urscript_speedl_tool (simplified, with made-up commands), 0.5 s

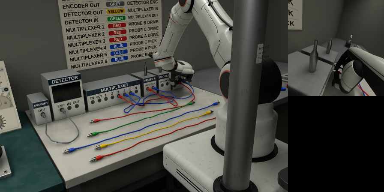R 174 444 1413, 1 90 44, 81 -27 52, 0, tips 20 51 154, 26 77 157, 9 64 89, -15 61 79, -32 59 72. Base. Camera 482, -2 34 94, 100 4 0

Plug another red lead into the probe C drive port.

speedl(in_tool([0.005, -0.002, -0.002, 0.00, 0.00, 0.00]), a=5)
rq_move(254)
set_thumb([0.000, 0.000, 0.000])
set_index([0.000, 0.000, 0.000])
set_middle([0.000, 0.000, 0.000])
set_ring([0.000, 0.000, 0.000])
set_little([0.000, 0.000, 0.000])
set_base([0.000, 0.000, 0.000])
